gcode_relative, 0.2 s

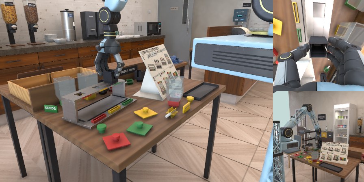R 715 199 165, 4 2 -100, 93 36 4, 55, tips 0 -41 175, 30 39 178, 0 38 178, -30 38 178. Base. Camera -181 686 409, 76 -56 -33, -59 -81 -1

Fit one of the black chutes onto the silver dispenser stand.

G91 G1 X0.0 Y0.2 Z3.8 A0.0 B0.0 C0.0 S67.3
M100 (thumb) 0.0 -2.2 -0.1
M100 (middle) 0.0 1.4 0.0
M100 (ring) 0.0 1.6 0.0
